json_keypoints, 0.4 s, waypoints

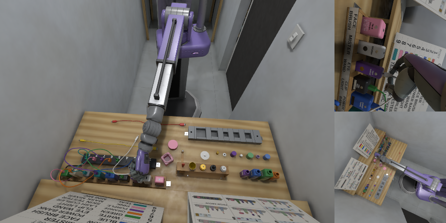R 854 -301 137, 31 -79 -52, 93 36 0, 0, tips 16 37 104, 19 58 103, 7 32 70, -8 29 64, -17 31 57. Base. Camera 1028 -141 891, -55 4 -83, 9 100 -2
{"arm": {"points": [817.7, -205.6, 200.2, 845.1, -304.5, 137.3, 863.7, -297.4, 137.3], "thumb": [16.0, 37.2, 103.8], "index": [19.0, 57.5, 103.4], "middle": [7.1, 32.5, 70.4], "ring": [-8.1, 28.8, 64.4], "little": [-17.1, 30.8, 56.9]}, "base": [0.0, 0.0, 0.000]}

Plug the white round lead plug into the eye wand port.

{"arm": {"points": [818.3, -207.2, 192.0, 844.4, -306.6, 129.2, 863.2, -299.7, 129.3], "thumb": [21.1, 59.5, 87.6], "index": [23.9, 37.2, 87.5], "middle": [7.1, 32.4, 70.3], "ring": [-7.8, 28.8, 63.7], "little": [-16.2, 30.9, 58.5]}}
